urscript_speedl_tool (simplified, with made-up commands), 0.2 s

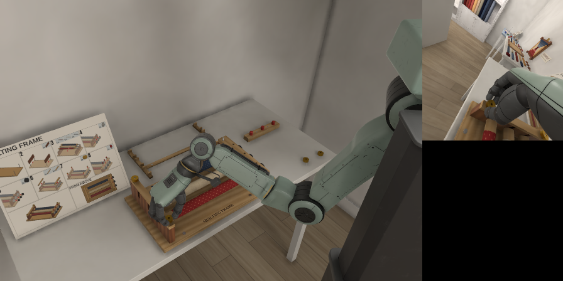R -97 921 743, -2 100 0, -86 -2 -52, 16, tips 19 37 149, 31 71 150, 7 73 150, -13 52 67. Base. Camera 1871, 2 63 78, 100 -4 0

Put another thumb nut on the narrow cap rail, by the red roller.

speedl(in_tool([-0.001, -0.001, 0.007, 0.00, 0.00, 0.00]), a=5)
rq_move(254)
set_thumb([0.000, 0.000, 0.000])
set_index([0.000, 0.000, 0.000])
set_middle([0.000, 0.000, 0.000])
set_ring([0.000, 0.000, 0.000])
set_base([0.000, 0.000, 0.00])
